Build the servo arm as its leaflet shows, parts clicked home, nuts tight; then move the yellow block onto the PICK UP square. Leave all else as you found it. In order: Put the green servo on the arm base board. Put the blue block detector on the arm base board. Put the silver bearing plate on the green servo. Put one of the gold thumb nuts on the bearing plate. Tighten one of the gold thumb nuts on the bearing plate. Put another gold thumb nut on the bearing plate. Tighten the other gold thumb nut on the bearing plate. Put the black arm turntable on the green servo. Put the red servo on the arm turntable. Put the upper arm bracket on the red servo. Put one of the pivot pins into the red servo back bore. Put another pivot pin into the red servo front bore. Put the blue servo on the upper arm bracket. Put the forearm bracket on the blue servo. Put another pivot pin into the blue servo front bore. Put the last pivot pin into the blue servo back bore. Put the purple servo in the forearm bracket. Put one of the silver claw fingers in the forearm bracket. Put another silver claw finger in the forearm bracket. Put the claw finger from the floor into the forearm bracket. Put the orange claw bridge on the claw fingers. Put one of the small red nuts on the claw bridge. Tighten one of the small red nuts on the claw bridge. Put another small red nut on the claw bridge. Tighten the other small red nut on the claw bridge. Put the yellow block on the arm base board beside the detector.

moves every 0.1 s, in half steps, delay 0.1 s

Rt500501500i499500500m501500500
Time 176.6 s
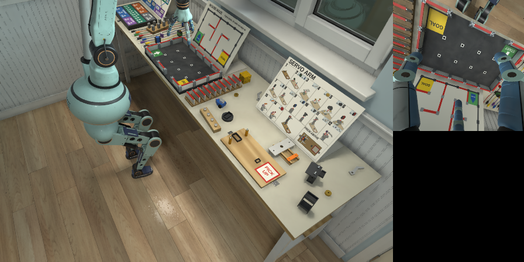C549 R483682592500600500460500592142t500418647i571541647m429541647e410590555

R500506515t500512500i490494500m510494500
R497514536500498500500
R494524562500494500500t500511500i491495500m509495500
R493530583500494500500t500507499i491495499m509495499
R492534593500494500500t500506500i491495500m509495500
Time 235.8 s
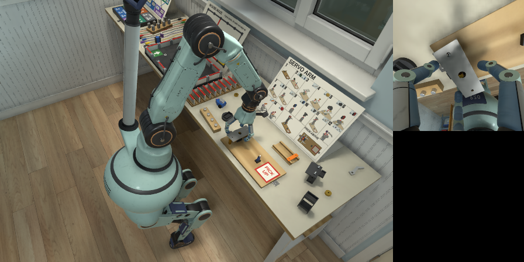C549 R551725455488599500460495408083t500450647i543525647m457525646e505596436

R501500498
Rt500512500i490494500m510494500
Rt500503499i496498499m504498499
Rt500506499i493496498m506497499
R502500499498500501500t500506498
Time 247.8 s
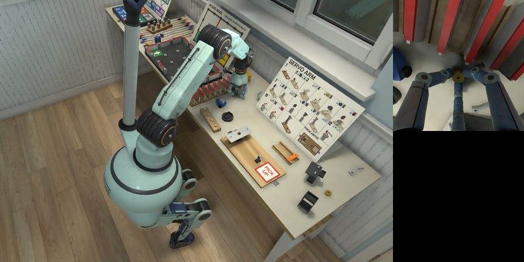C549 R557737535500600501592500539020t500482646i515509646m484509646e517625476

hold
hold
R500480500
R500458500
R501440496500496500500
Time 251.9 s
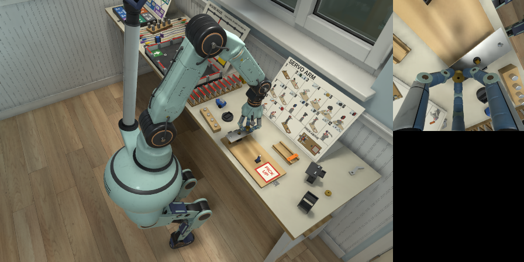C549 R562723460499600497421501562020t500483646i515509647m484509646e507598438

R500502500502546499500
R502502499502588499500
R502502499501608498500
R500502500499612498500
R500502500500612500500
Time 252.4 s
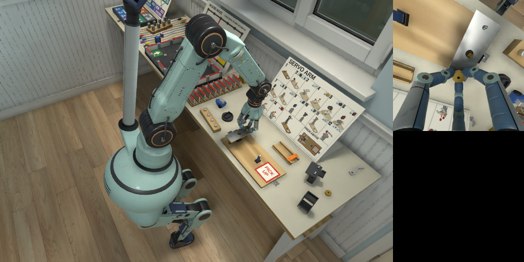C549 R562723460499600500464500593020t500483647i516508647m485510646e506598437

R502502499500610500500i491496496m505494497
R500502500500612500500
R500502500500612500500
R500502500500610500500
R500502500500610500500
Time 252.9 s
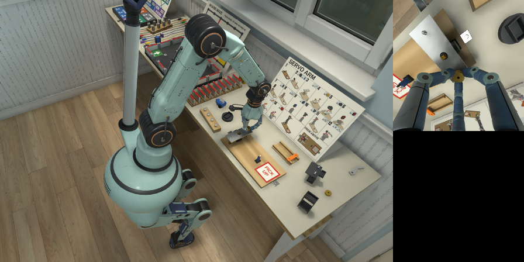C549 R562723460499600500555500584020t500483647i516509646m485509646e506597437

R500502500500610500500
R500502500500610500500
R500502500500610500500
R500502500500612500500
R500502500500612500500
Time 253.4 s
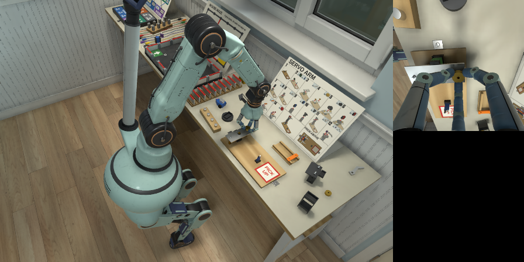C549 R562723460500600501600500496020t500483647i515509646m485509646e506597437

R500502500500612500500
R500502500500610500500
R500502500500610500500
R500502500500612500500i492496497m505494497
R500502500500612500500
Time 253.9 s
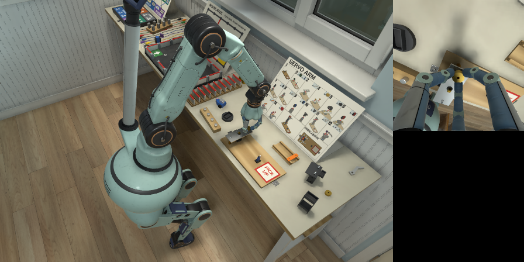C549 R562723460501600500538500407020t500482647i515509646m484509646e506597437

R500502500500612500500
R500502500498612501500
R500502500498610501500
R501502502500604500500
R501502502500564500500
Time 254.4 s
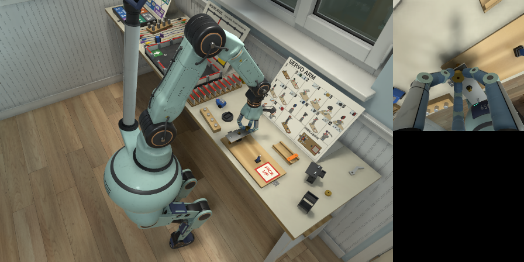C549 R562723460501600499438500421020t500482647i515509646m484508646e506597437

R500502500500524500500t500504498i495497498m504495498
Rt500501499i498499499m501498499
Rt500499500i501500500m499501500
Rt500497500i503502500m497502500
Rt500496500i504502500m496502500
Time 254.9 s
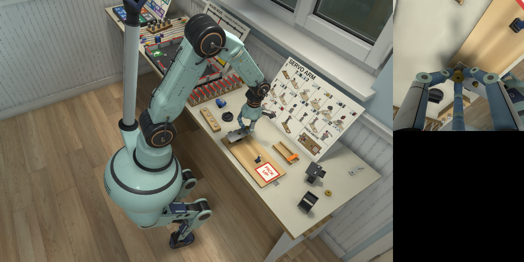C549 R562724460501600500419500442022t500481647i516509647m483509647e506597437

hold
Rm499501500
hold
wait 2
R500484500
R500472500500492500500
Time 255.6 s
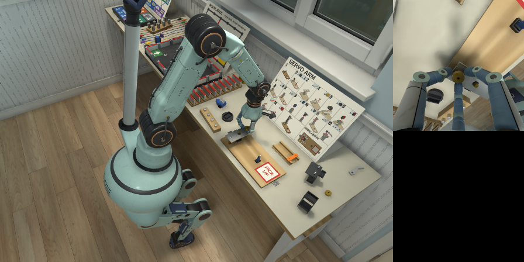C549 R562723460500600500419500442029t500478647i519511647m480511646e506597437

R500480500500450500500
R500496500500406500500t500505500i496497500m504498500
R500500500500386500500
R500500500500382500500t500505500i495498500m504498500
R500500500500382500500t500501500i499500500m501500500
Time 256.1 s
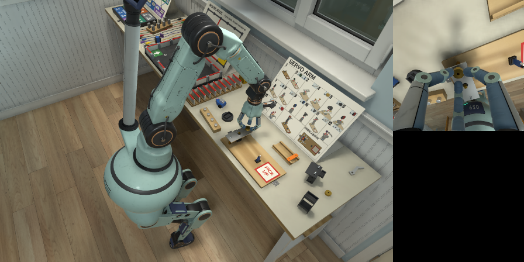C549 R562720460501600500475500403022t500482647i517509647m483510647e504596436

R500500500500382500500t500507497i490495495m509495496
R500500500500382500500t500502500i498499500m502499500
R500500500502382499500t500507497i491495496m509495496
R500500500502382499500t500511495i486492492m514492492
R500500500500380500500t500498501i503501501m498501501
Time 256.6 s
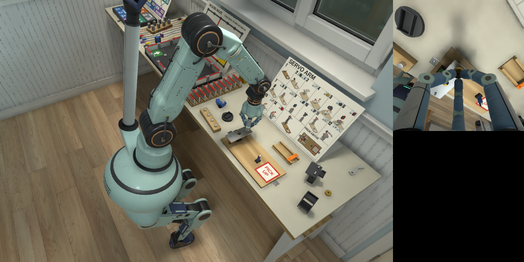C549 R562720460501600501568500427011t500486645i511507645m488507645e504596436

R500500500500380500500
R500500500500382500500
R500500500500382500500
R500500500500382500500m499501501
R500500500500382500500
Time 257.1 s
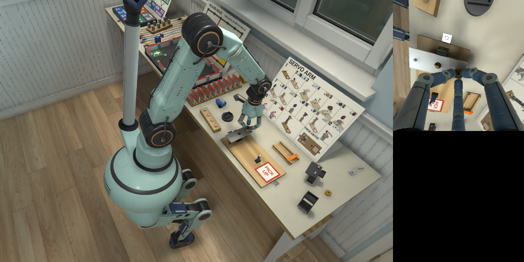C549 R562720460500600501591500541015t500485646i513507646m487508646e504596436

R500500500500382500500
R501500502500382500500
R501502502500382500500
R500502500500382500500
R500500500500382500500
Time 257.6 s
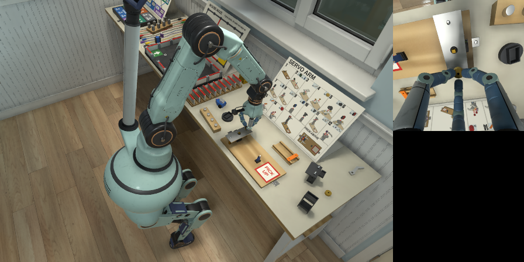C549 R562720461499600500515500599015t500485646i514507646m486508647e504596436

R500500500500382500500
R500500500500390500500
R500500500500432500500
R500500500500476500500
hold
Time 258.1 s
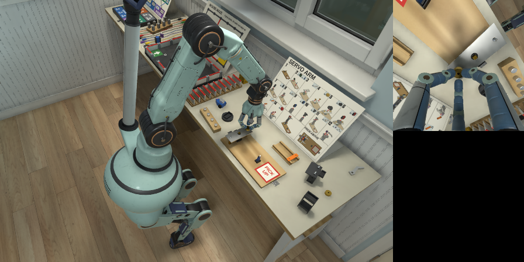C549 R562720461499600499426500568015t500485646i514507646m486508647e505596437

hold
R499506498
R499514498500508500500
R500512500500550500500
R500506500500594500500
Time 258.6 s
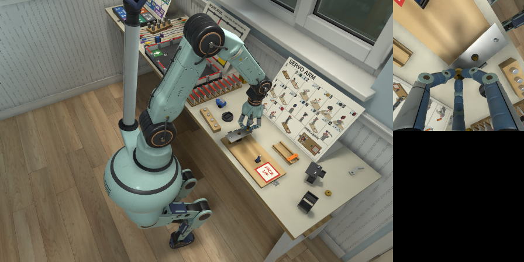C549 R562721460499600499431500573015t500485646i514507646m487508646e505597437

R500506500500614500500i499501501m499499501
R500504500498620501500i499502501
R500504500498620501500m498499501
R500506500500620500500
R500506500500620500500i499503501
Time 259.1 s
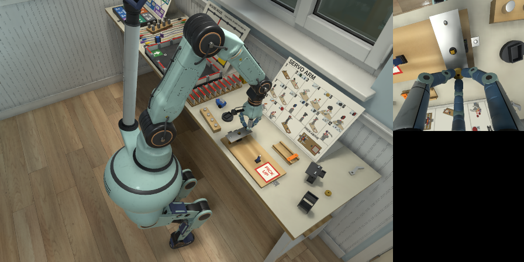C549 R562721460499600500530500595015t500484646i514507646m487508646e505597437

R500506500500622500500t500500501
R500506500500620500500m498499501
R500506500500620500500
R500506500501620502500i499503501m498500501
R500506500501618502500
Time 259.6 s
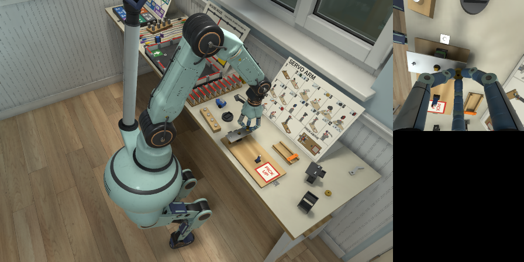C549 R562721461500600501599500514015t500484647i513507646m487508647e505597436

R500506500500618500500i500503501
R500506500498620501500t500499500i500504501m498500501
R500506500500620500500
R500506500500622500500
R499506498500620500500
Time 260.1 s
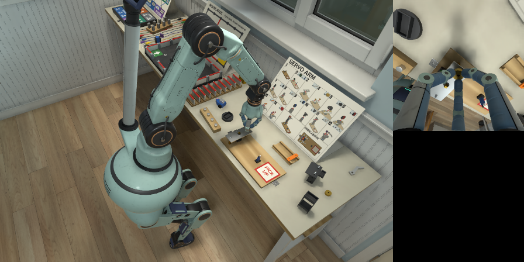C549 R562721461501600501556500417016t500484647i513508647m486508647e505596436

R499506498500618500500
R500506500500622500500t500500499
R500504500500620500500
R500504500500620500500t500501499
R501502502500612500500i500499500
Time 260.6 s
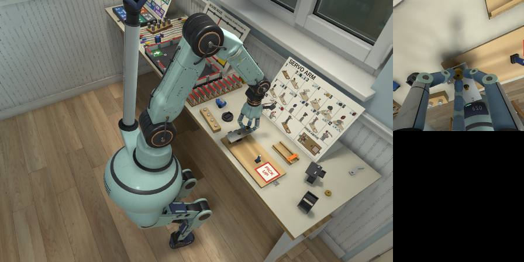C549 R562721460501600500450500413018t500483646i513511648m486509647e505596436

R501496502500572500500i500498499
R500490500500518500500i500497499m498498500
R500492500500454500500t500501500
R500498500500406500500m501499499
R500500500500386500500m502500500
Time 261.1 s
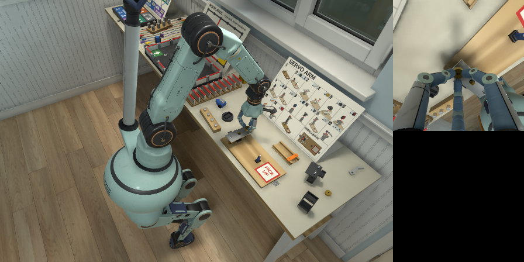C549 R562720460501600500429500430017t500484646i514508647m485507647e504596436

R500500500500382500500m502501500
R500500500500382500500
R500500500500382500500
R502500499500382500500
R502500499500380500500
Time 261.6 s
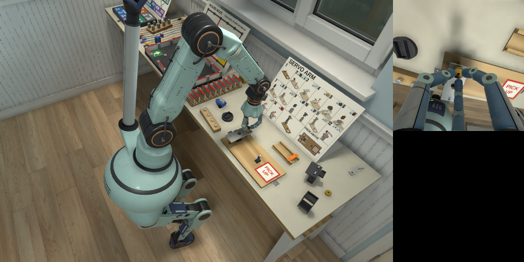C549 R562720460501600500541500409016t500485646i514508647m486508647e504596436

R500500500500380500500
R500500500500382500500
R500500500500382500500
R500500500501382502500
R500500500501384502500
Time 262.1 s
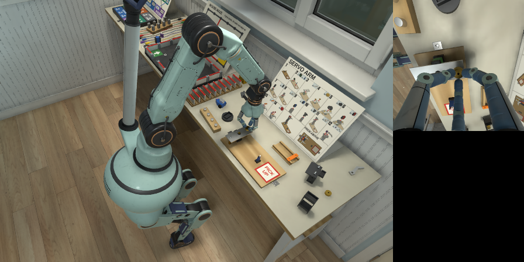C549 R562720460500600501600500498016t500485646i514508647m486508647e504596436

R500500500500384500500
R500500500500382500500
R500500500500382500500
R500500500500380500500
R500500500500382500500
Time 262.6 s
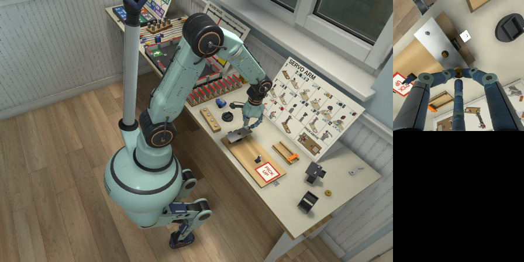C549 R562720460499600500546500589016t500485646i514508647m486508647e504596436

R500500500500382500500
R500500500500382500500
R500500500500380500500
R500500500500390500500
R500500500500432500500
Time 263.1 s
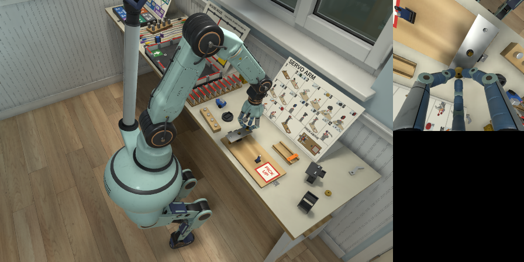C549 R562720460499600499441500581016t500485646i514508647m486508647e505596436

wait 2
R500500500500500500500
hold
R500502500
R500508500
R500514500500508500500
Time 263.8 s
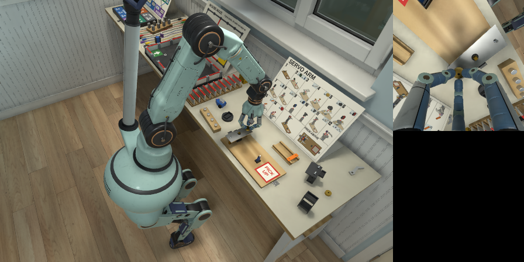C549 R562720460499600499426500567016t500485646i514508647m486508647e505596437

R500510500500550500500
R500506500500594500500
R500506500500616500500
R500506500500620500500m499499500
R500506500500620500500
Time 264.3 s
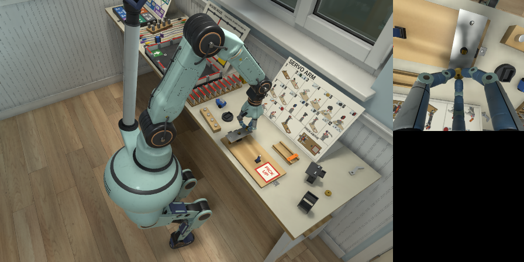C549 R562721460499600500486500599015t500485646i514506646m487508646e505597437

R500506500500620500500i499503501
R500506500500620500500t500499501
R500506500501620502500m498499501
R500506500501620502500
R500506500498620501500i499504501
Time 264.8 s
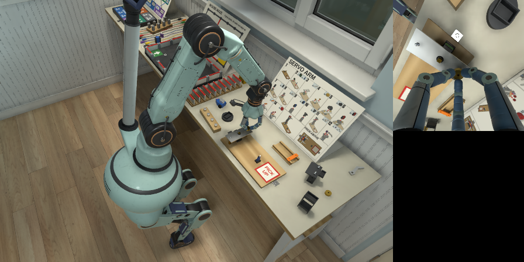C549 R562721461500600501583500556015t500484647i514506646m486508646e505597436

R499506498498620501500m499500501
R499506498500622500500
R500506500500620500500
R500506500500620500500
R500506500500620500500
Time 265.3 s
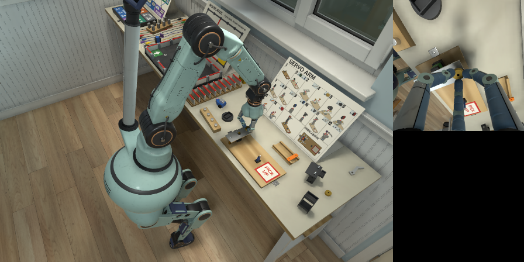C549 R562721460501600501586500449016t500484647i513510647m487508646e505597436

R500504500500620500500t500501500i501500500m498500501
R501504502500618500500
R501506502500618500500i501499500m497500501
R500504500500620500500i500498500
R500504500500620500500
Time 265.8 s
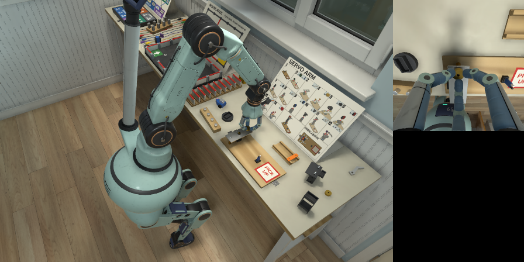C549 R562721460501600500492500400016t500484647i514510647m487508646e505597437

R500504500500620500500t500500499i500498499
R502504499500612500500i500498499m498499501
R502498499498570501500i500498499
R500490500498518501500
R501492502500456500500m499498500
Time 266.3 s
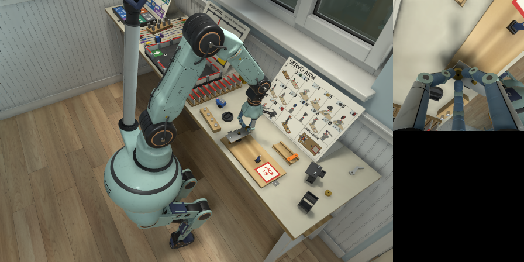C549 R562721460500600499420500441017t500484646i514508646m485508647e505597437

R500496500500406500500m501500499
R500500500500386500500m502500499
R500500500502382499500i500501500
R500500500502380499500t500500501
R500500500500382500500
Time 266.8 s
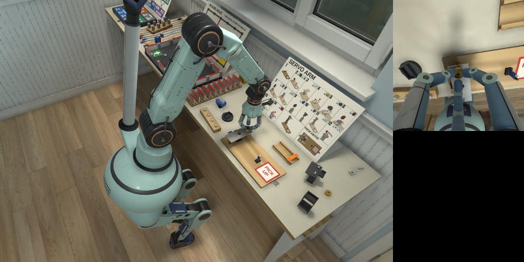C549 R562720460501600500497500400016t500484646i514508646m486508647e504596436

R500500500500382500500
R500500500500382500500
R502500499500380500500
R502500499500382500500
R500500500500382500500
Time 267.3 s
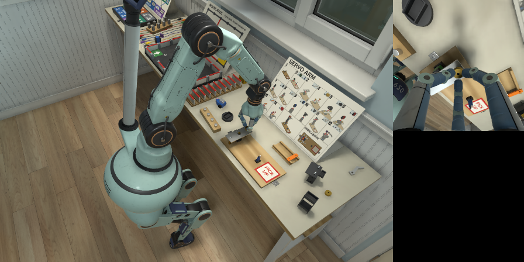C549 R562720460501600501589500454016t500484647i514508646m486508647e504596436

R500500500500382500500
R500500500501382502500
R500500500501382502500
R500500500500382500500
R500500500500382500500
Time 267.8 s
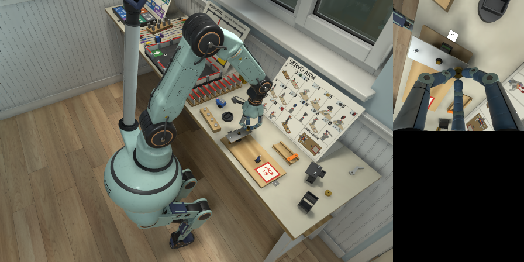C549 R562720460499600501580500560016t500484647i514508646m486508647e504596436

R500500500500382500500
R500502500500382500500
R500500500500384500500
R500500500500382500500
R500500500500382500500
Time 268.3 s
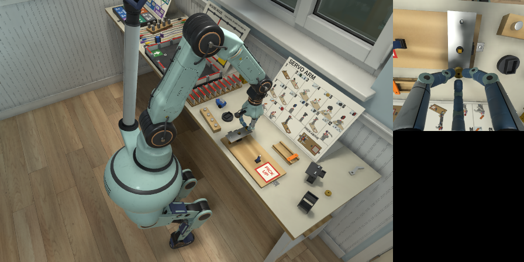C549 R562720460499600500482500598016t500484647i514508646m486508647e505597436

R500500500500388500500
R500500500500430500500
hold
hold
R500500500500500500500
